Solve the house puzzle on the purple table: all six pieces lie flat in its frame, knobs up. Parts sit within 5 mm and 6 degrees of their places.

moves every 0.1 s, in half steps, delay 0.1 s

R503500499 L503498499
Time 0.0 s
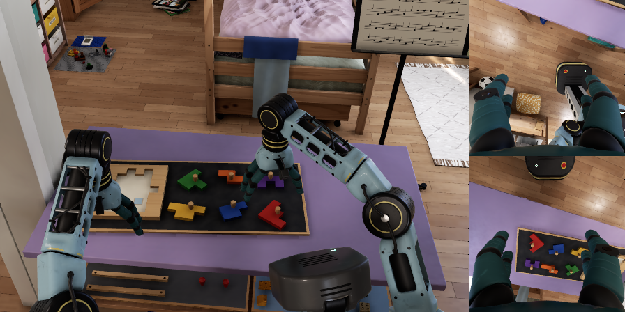C540 R525707473500600500402500479112t519434631i519566631m481566631r481434631e579678426 L435700432500600500598500521112t519566631i519434631m481434631r481566631e434681365

R503496499 L503494499
R503486497e497488501 L503484499e501486503
R503470497e499472502 L503470497e499470502
R503454497e499456502 L503454497e499456502
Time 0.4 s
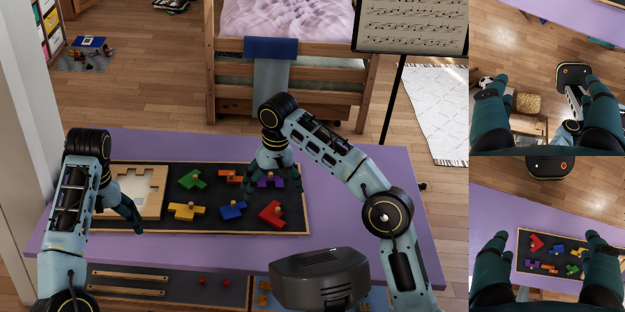C540 R525704473500600500402500479112t519434631i519566631m481566631r481434631e579677426 L435698432500600500598500521112t519566631i519434631m481434631r481566631e434679365

R503440497e493452501 L503440497e503446503
R503436499e490452503 L503436499e504444506
R503440499e493450501 L503440499e502444505
R503442499e495450502 L503442499e501446503
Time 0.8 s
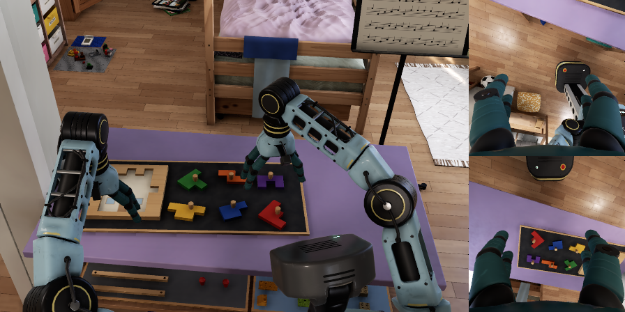C540 R525693472500600500402500479112t519434631i519566631m481566631r481434631e578668426 L435687432500600500598500521112t519566631i519434631m481434631r481566631e434670365

R503444499e497448501 L503444499e501446503
R503446499e497448501 L503444497e501446503
R503446499e497448501 L503444497e501446503
R503448497e499448502 L503446497e500446500
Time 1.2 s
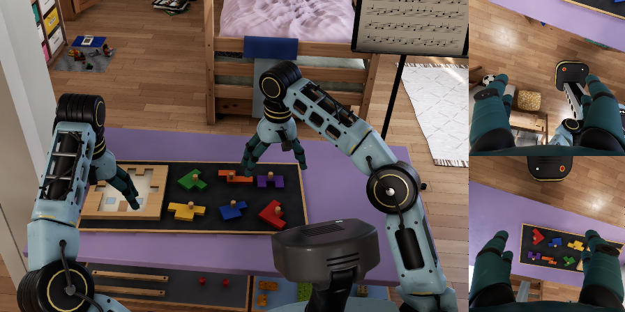C540 R525685473500600500402500479112t519434631i519566631m481566631r481434631e578659426 L435678432500600500598500521112t519566631i519434631m481434631r481566631e434661365

R503446497e499448502 L503446499e501446503
R503446497e499448502 L503446499e499448502
R503446499e499448502 L503446499e499448502
R503454499e504446501 L503454497e496450499
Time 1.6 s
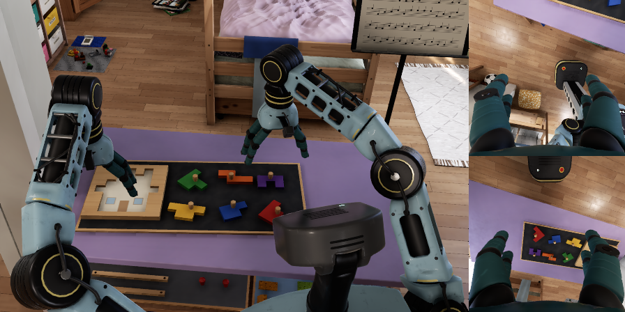C540 R525675473500600500402500479112t519434631i519566631m481566631r481434631e578650426 L435668432500600500598500521112t519566631i519434631m481434631r481566631e434652365

R503466499e506454500 L503466497e495458496
R503482497
hold
hold
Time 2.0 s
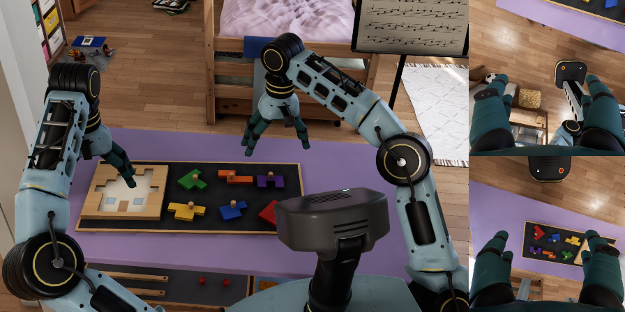C540 R525672473500600500402500479112t519434631i519566631m481566631r481434631e579643426 L435665432500600500598500521112t519566631i519434631m481434631r481566631e433646365

hold
hold
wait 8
B501500499
B507501493
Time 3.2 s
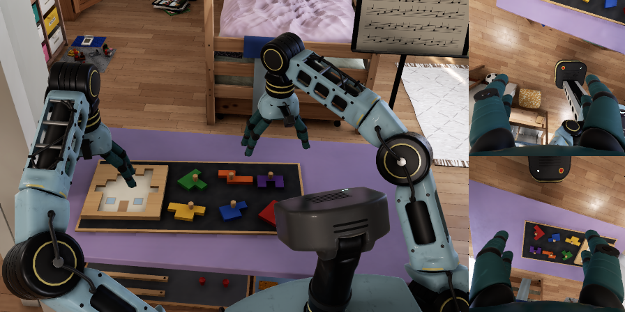C540 R525672473500600500402500479112t519434631i519566631m481566631r481434631e579643426 L435665432500600500598500521112t519566631i519434631m481434631r481566631e434646365

B517503482
B529504469
B539505459
B546506452
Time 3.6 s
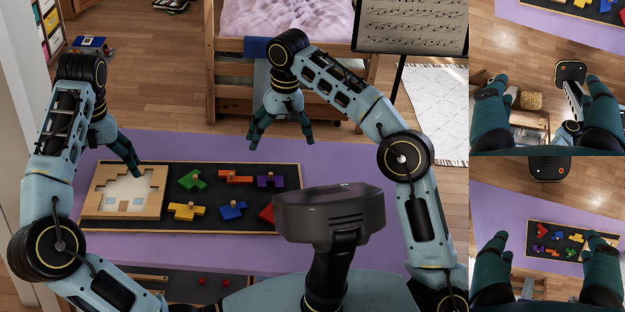C540 R530671481500600500401501485112t519434631i519566631m481566631r481434631e581644434 L437665447500600500599500514112t519566631i519434631m481434631r481566631e431646386

B550507447
B551507446
L502496494 B550506447
B546505451
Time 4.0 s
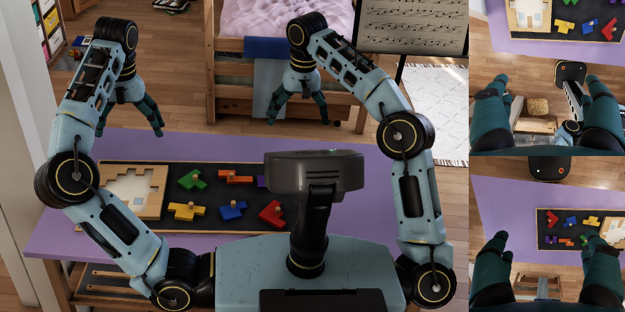C540 R545672507500600500400500503112t519434631i519566631m481566631r481434631e587643448 L448665490500600500600500496112t519566631i519434631m481434631r481566631e430646425

B539505459
B529504469
B519503480
B508501491
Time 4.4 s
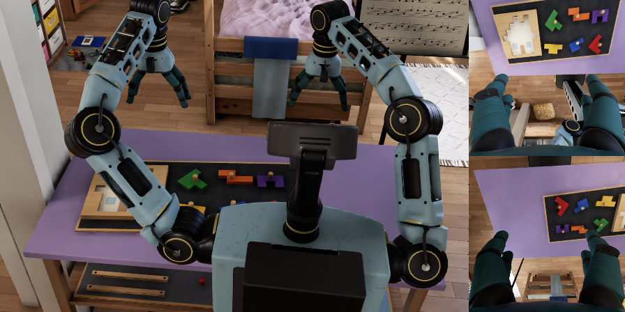C540 R556672519500600499401500513112t519434631i519566631m481566631r481434631e592643455 L458665512500600499599500486112t519566631i519434631m481434631r481566631e433646448

hold
hold
hold
hold
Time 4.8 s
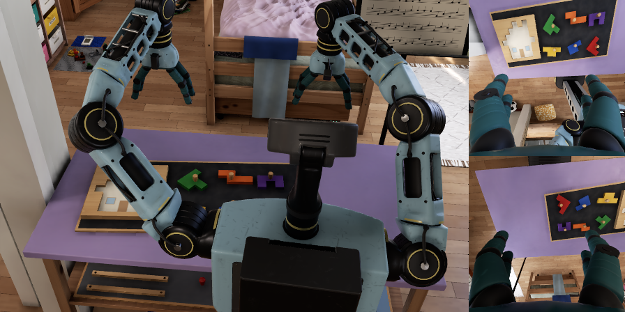C540 R557671518500600500401500514112t519434631i519566631m481566631r481434631e592643456 L458665511500600500599500486112t519566631i519434631m481434631r481566631e434646449

hold
hold
hold
R508498490 L508500497t500494500i500506500m500506500r500494500
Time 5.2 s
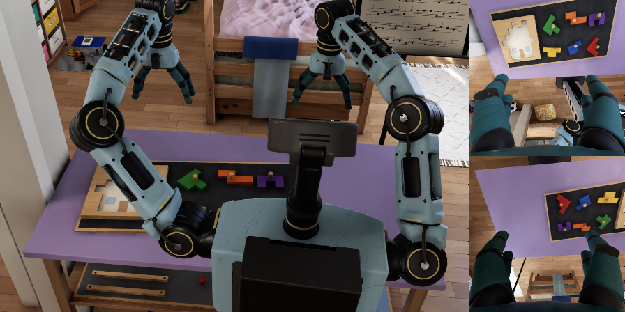C540 R557672518500600500401500514112t519434631i519566631m481566631r481434631e592643456 L458665512500600500599500486112t519566631i519434631m481434631r481566631e434646449

R519500486 L514504503t500488500i500512500m500512500r500488500
R544500470e562490484 L532510513500502500500t500488500i500512500m500512500r500488500e505508526
R570500450e597488472 L550518520500504500500t500489500i500511500m500511500r500489500e507514542
R595498430 L569534528500506500500t500489500i500511500m500511500r500489500e508524555
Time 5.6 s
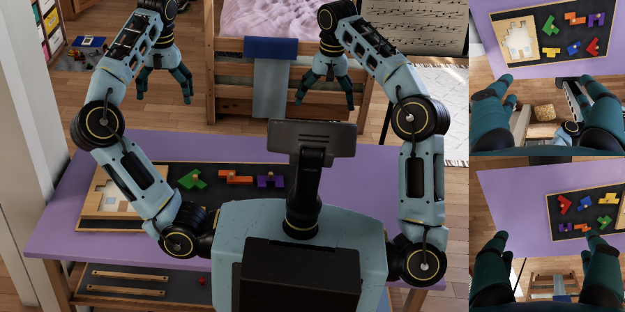C540 R560672516500600500401501514112t519434631i519566631m481566631r481434631e601642453 L461666513500600500599500485093t519554631i519445631m481445631r481555631e434647452

R610498419 L581550535500506500500t500489500i500511500m500511500r500489500e510528560
R618498412e628506433 L585568536500506500500t500489500i500511500m500511500r500489500e514526557
R618498412e623522435 L586584539501506498500t500489500i500511500m500511500r500489500e517520550
R609498417e606528439 L586604539503508499500t500489500i500511500m500511500r500489500e521518545
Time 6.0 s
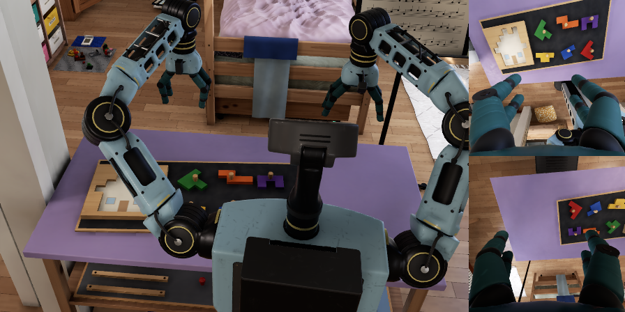C540 R581672501500600501401500514112t519434631i519566631m481566631r481434631e623641441 L476677520499600499598501482066t519540631i519458631m481458631r481542631e437651462

R596500429e583528443 L588618540503508499500t500490500i500511500m500511500r500489500e524518546
R568500448 L586632539501508498500t500495500i500505500m500505500r500495500e527522550
R541500467 L586642539501508498500t500497500i500505500m500505500r500495500e534526555
R519498484 L583652540t500497499i500504499m500504499r500496499e534544565
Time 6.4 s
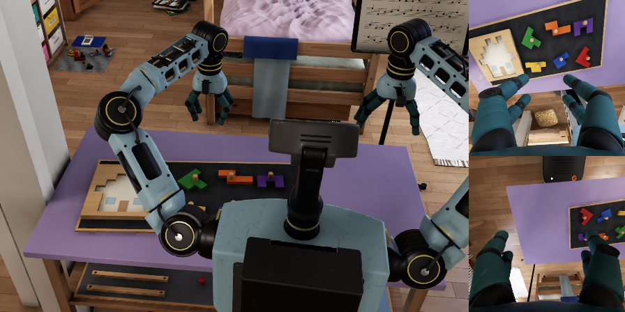C540 R594672492500600501401499514112t519434631i519566631m481566631r481434631e635645433 L489696527499600499597501478049t519531631i519466631m481466631r481534632e442654470

L583656540503506497500t500491498i500513497m500513497r500487497
R501498496 L586656539503508497500t500497499i500505499m500505499r500495499
L586652537503508497500t500502500i500500501m500500501r500500501
L586644537503508497500i500496501m500496501r500504501e576552563
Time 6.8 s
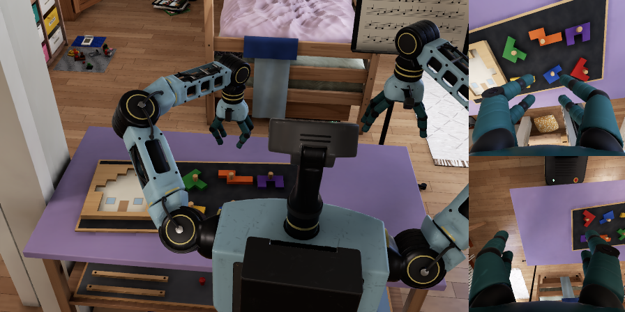C540 R595672491500600500401500514112t519434631i519566631m481566631r481434631e635646432 L503722534499600499596501474035t519526630i519474630m481474630r481526630e451663482

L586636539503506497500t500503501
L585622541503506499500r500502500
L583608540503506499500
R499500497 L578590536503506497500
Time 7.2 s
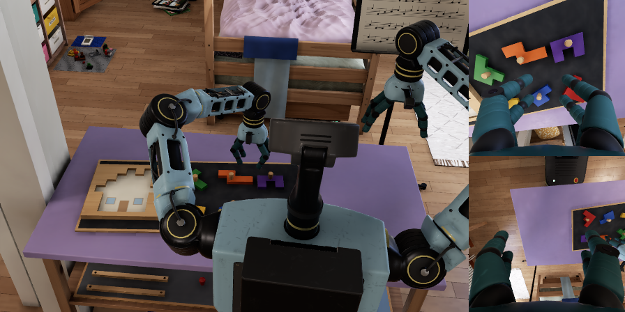C540 R595672491500600500401500514112t519434631i519566631m481566631r481434631e635646432 L518745541499600499595501470043t519530631i519471631m481471631r481529631e466673492

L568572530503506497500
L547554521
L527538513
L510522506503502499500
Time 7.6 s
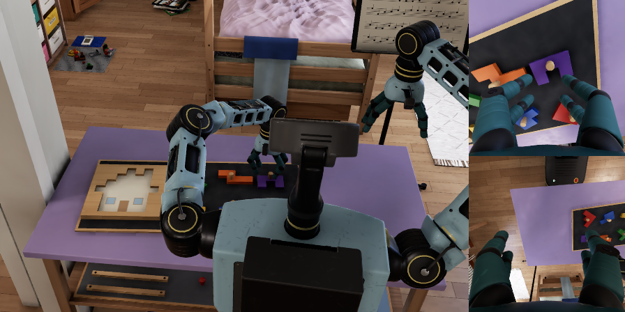C540 R596672491500600500401500514112t519434631i519566631m481566631r481434631e635646432 L529757546500600499594500467043t519530631i519471631m481471631r481530631e476682495

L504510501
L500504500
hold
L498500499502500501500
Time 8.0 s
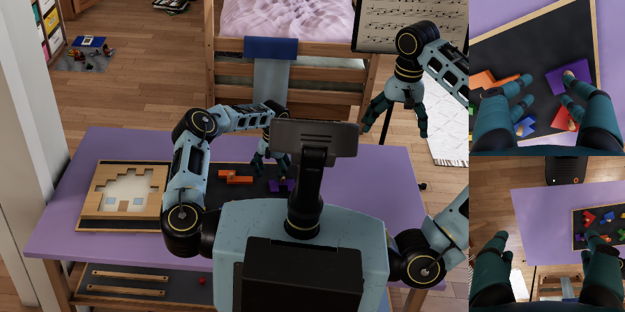C540 R595672490500600500401500514112t519434631i519566631m481566631r481434631e635646432 L530759547500600500594500467043t519530631i519471631m481471631r481530631e477683495

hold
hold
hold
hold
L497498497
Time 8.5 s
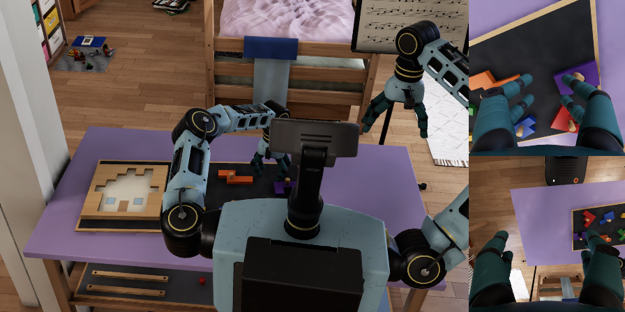C540 R596672490500600500401500514112t519434631i519566631m481566631r481434631e635646432 L530759547500600500594500466043t519530631i519471631m481471631r481530631e477683495

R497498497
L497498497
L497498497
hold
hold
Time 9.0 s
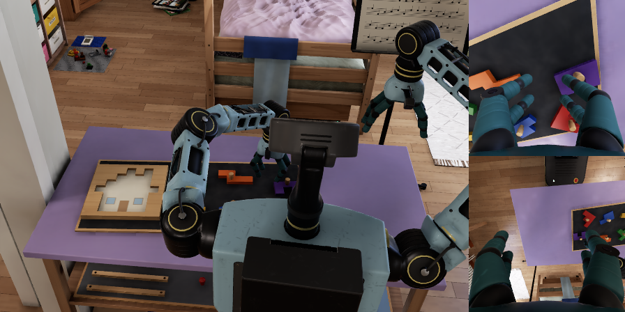C540 R595672490500600500401500514112t519434631i519566631m481566631r481434631e635646432 L530759547500600500594500467043t519530631i519471631m481471631r481530631e477682495

L499498497
L501496496
L514496493500498500500e516496498
L529496486500496500500
L551498475500492500500
L566498470501492498500
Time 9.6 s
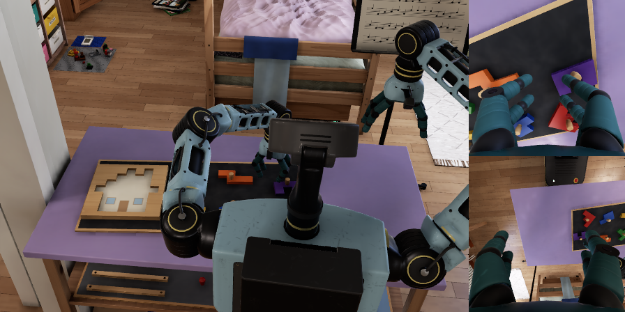C540 R595672490500600500401500514112t519434631i519566631m481566631r481434631e635646432 L534759545500600500595501469043t519530631i519471631m481471631r481530631e480682495

L559500472501492498500
L542504480
L522504487
R497498497
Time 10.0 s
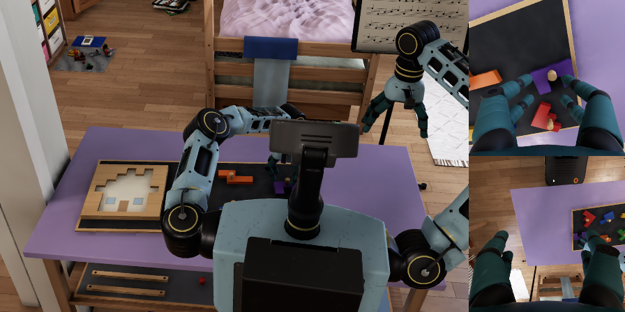C540 R595672490500600500401500514112t519434631i519566631m481566631r481434631e635646432 L542759541500600500596500472043t519530631i519471631m481471631r481530631e485683494

hold
L499500497
hold
hold
L496508499t500488500i500512500m500512500r500488500
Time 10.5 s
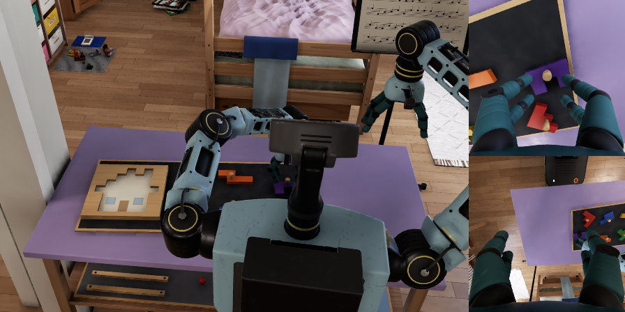C540 R595672490500600500401500514112t519434631i519566631m481566631r481434631e635646432 L543760541500600500596500472043t519530631i519471631m481471631r481530631e486683494

L497518497
L499528497t500488500i500512500m500512500r500488500
L499530497500498500500t500489500i500512500m500512500r500488500
L499524497t500497499i500504499m500504499r500496499
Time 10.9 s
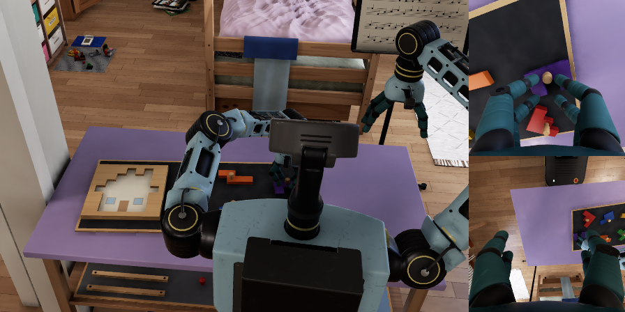C540 R595672490500600500401500514112t519434631i519566631m481566631r481434631e635646432 L543764541500600500596500472017t519516631i519483631m481483631r481517631e486685495

Lt500492497i500511496m500511496r500489496
L499504497500500500500t500489495i500517493m500516493r500484493
Lt500491497i500514495m500512495r500487495
Lt500491497i500513495
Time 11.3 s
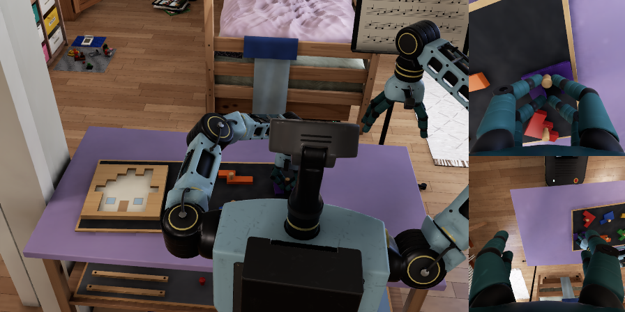C540 R595672490500600500401500514112t519434631i519566631m481566631r481434631e635646432 L543765541500600500596500473010t519513630i519487630m481494628r481506628e486686495

Lm500506498
Li500514494
Li500515494m500507497r500493497
hold
Lt500490496i500515493
Li500516493m500508496r500492496
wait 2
L497490497i500517492m500509495r500491495e503492499
L494478498500502500500t500489495e501484498
L483458500500512500500i500518492r500490495
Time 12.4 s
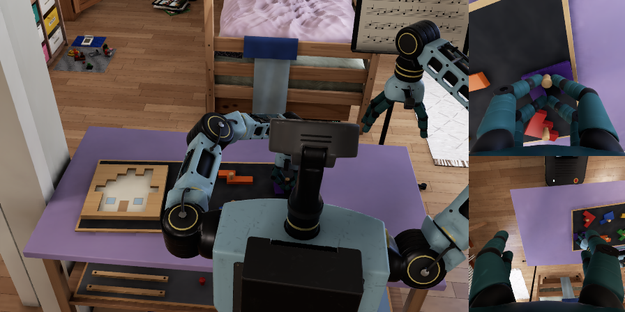C540 R595672490500600500401500514112t519434631i519566631m481566631r481434631e635646432 L543764541500600500596500472009t519512630i519487630m481494628r481506628e486684495

L465444501500526500500m500510495
L431440507500552500500
L399446511500578500500t500488495i500519491r500489494
L372462513500600500500e393482492
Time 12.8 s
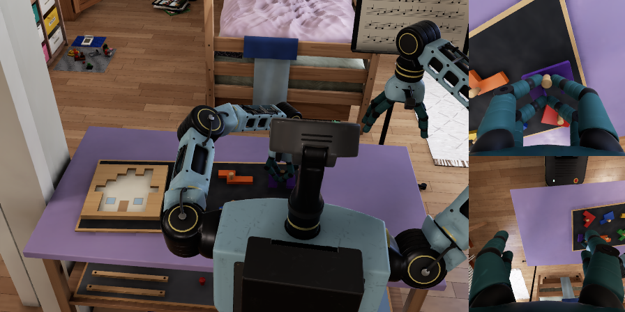C540 R596672490500600500401500514112t519434631i519566631m481566631r481434631e635645432 L534755542500600501586500448009t519512630i519487630m481494628r481506628e476679494

L357478513498612499500e388492485
L348492512497618501500e390500479
L348496514499620502500
L346498513499622502500
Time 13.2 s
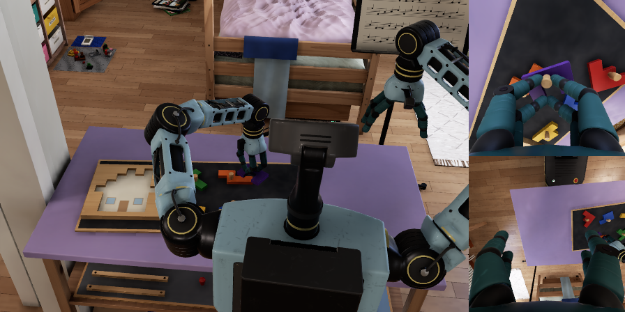C540 R595672490500600500401500514112t519434631i519566631m481566631r481434631e635646432 L506752545501600501526500404009t519512630i519487630m481494628r481506627e457678491

L346500513499622502500
L346502513499620502500e417520465
L346502513499620502500e427516462
L348500514499620502500
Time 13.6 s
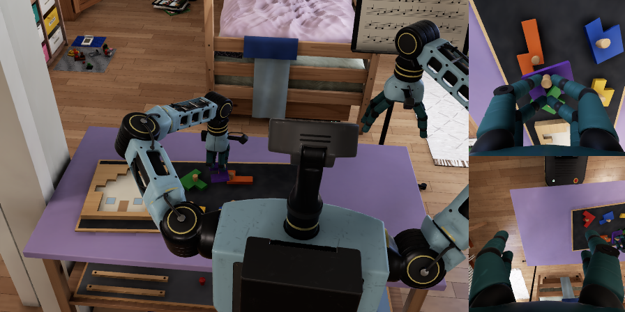C540 R595672490500600500401500514112t519434631i519566631m481566631r481434631e635646432 L483752547501600500465501406009t519512630i519487630m481494628r481506627e441681485

L348500514499622502500
L346500513499620502500
L346500513501620503500
L346500513501620503500e470518477
